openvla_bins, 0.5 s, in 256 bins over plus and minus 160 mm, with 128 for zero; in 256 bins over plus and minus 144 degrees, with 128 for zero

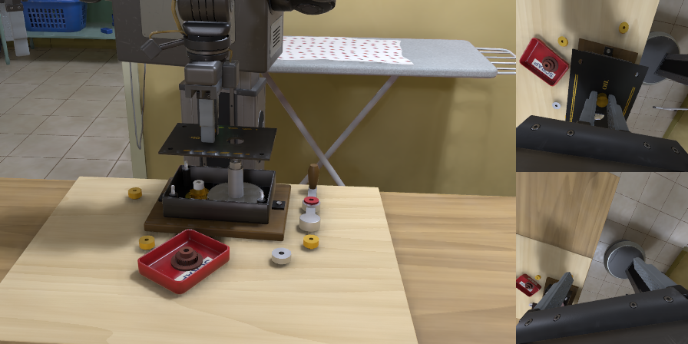R -419 -227 1007, 0 90 44, -48 -39 78, 110. L -76 -65 923, -1 89 45, 13 -45 89, 19. Base. Camera 1390, 1 -89 -45

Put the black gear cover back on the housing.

128 128 128 128 128 128 255 128 150 139 128 128 128 0 128 128 128
